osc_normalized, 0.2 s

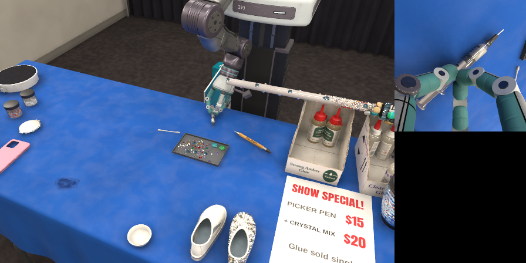R 260 -61 19, 51 -16 -85, 67 -55 50, 2, tips 0 -10 121, 2 1 118, -9 5 122. Camera 1089 259 670, -70 -32 -64, -41 91 -1

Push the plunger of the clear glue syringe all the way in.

[0.016, -0.170, 0.000, 0.017, 0.047, -0.191, 1.00, 0.000, -0.007, 0.004, 0.000, 0.000, 0.000, -0.006, 0.003, 0.007]
